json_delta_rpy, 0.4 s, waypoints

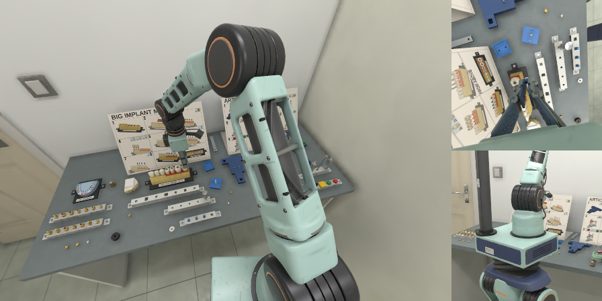R 472 293 143, -1 0 -100, -97 -23 1, 7. Base. Camera -1 133 742, 67 -2 -74, -3 -100 0

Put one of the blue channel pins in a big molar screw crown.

{"arm": {"position": {"x": 36.5, "y": 23.1, "z": -27.5}, "rotation": {"roll": 0.3, "pitch": -0.8, "yaw": -0.3}, "grip": 0.00}, "base": {"forward": 0.0, "left": -0.2, "turn_left": 0.0}}
